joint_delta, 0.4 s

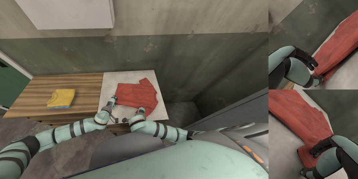R joints 6 19 -57 121 24 -139 140, 287 -118 14, 5 -4 -100, 81 -58 6, 35, tips 13 15 105, 18 63 105, 3 63 105. L joints 35 37 -78 105 -19 -61 108, 425 35 23, 48 -22 -85, -77 35 -53, 22, tips 13 -23 105, 18 -57 105, 3 -58 105. Torso joints 324. Base. Head -14 52. Camera 89 -18 624, 56 -15 -82, -24 -97 1

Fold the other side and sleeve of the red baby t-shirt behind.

R501501498497498502502500t499500501i500499500m500500500 L481513495522484490506510t500510501i500500500m500500500 B500500500 E500500
